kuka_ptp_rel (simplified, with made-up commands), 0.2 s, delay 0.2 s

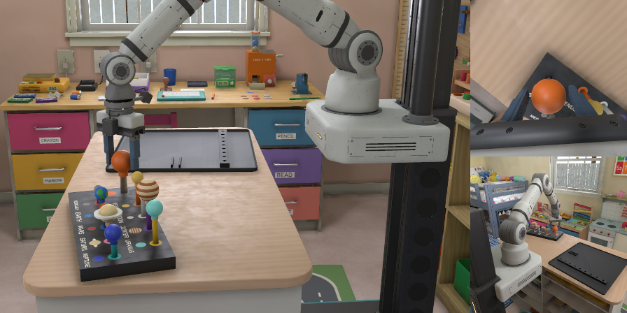R joints -18 53 80 0 47 144, 669 193 105, 0 0 -100, -80 60 0, 66. Torso joints 568. Base. Camera 527 1598 553, -9 -95 -30, -100 9 1

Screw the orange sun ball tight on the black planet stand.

PTP_REL {A1 -0.03, A2 -1.39, A3 0.10, A4 0.00, A5 1.29, A6 0.03}
